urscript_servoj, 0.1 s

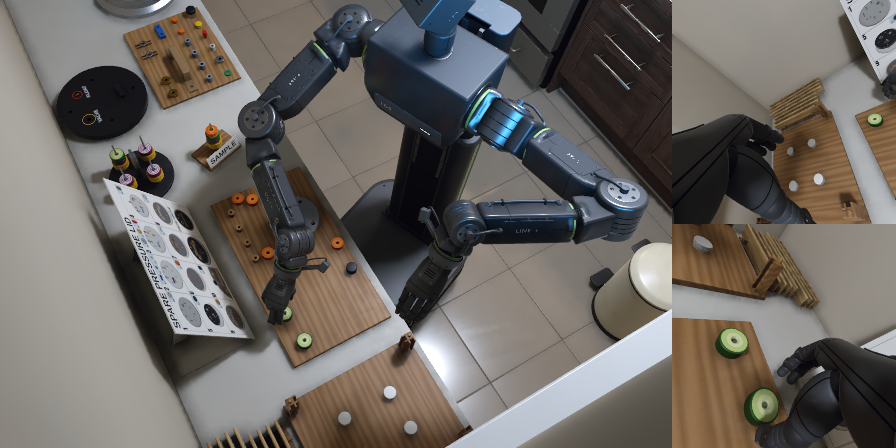R joints 70 13 -90 73 40 -57 60, 610 26 55, 0 0 -100, 97 24 0, 53, tips 12 7 104, 20 72 106, 5 72 105, -8 33 56, -18 33 50. L joints 138 70 -125 123 79 -67 54, 483 280 315, 0 0 -100, -100 0 0, 81, tips 13 10 103, 18 -89 104, 3 -90 105, -11 -90 102, -24 -88 86. Torso joints 737. Base. Camera 969 443 1515, -37 -28 -88, -63 77 2
servoj([1.2223, 0.2270, -1.5774, 1.2792, 0.7065, -0.9993, 1.0511]) # right
rq_move(88) # right
set_thumb([0.012, 0.007, 0.104]) # right
set_index([0.020, 0.072, 0.106]) # right
set_middle([0.005, 0.072, 0.105]) # right
set_ring([-0.008, 0.033, 0.056]) # right
set_little([-0.018, 0.033, 0.050]) # right
servoj([2.4104, 1.2172, -2.1902, 2.1483, 1.3777, -1.1707, 0.9493]) # left
rq_move(0) # left
set_thumb([0.013, 0.010, 0.103]) # left
set_index([0.018, -0.089, 0.104]) # left
set_middle([0.003, -0.090, 0.105]) # left
set_ring([-0.011, -0.090, 0.102]) # left
set_little([-0.024, -0.088, 0.086]) # left
set_torso([0.737])
set_base([0.000, 0.000, 0.0000])

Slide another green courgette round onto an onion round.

servoj([1.2075, 0.2151, -1.5820, 1.2582, 0.6883, -0.9815, 1.0573]) # right
rq_move(87) # right
set_index([0.020, 0.072, 0.105]) # right
set_middle([0.005, 0.073, 0.105]) # right
set_little([-0.017, 0.034, 0.050]) # right
set_base([0.000, 0.000, 0.0002])
